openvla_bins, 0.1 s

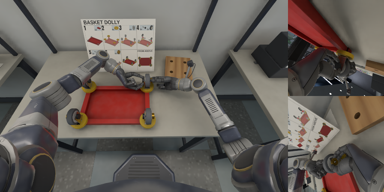R 48 -87 662, -100 0 0, 0 -23 97, 22, tips 17 28 124, 23 66 125, 6 65 125, -10 40 64, -21 39 58. L -13 -86 663, 100 -1 1, -1 -98 -18, 18, tips 14 -30 124, 25 -63 125, 6 -63 125, -10 -43 56, -22 -41 51. Base. Head 0 57. Camera 598, 0 -54 -84

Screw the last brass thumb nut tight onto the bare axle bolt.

128 128 128 91 129 127 15 128 128 128 128 128 128 128 127 128 128 128 127 128 129 127 128 128 128 159 128 128 9 128 128 128 128 128 128 128 128 128 128 128 128 128 128 128 128 128 128 128 128
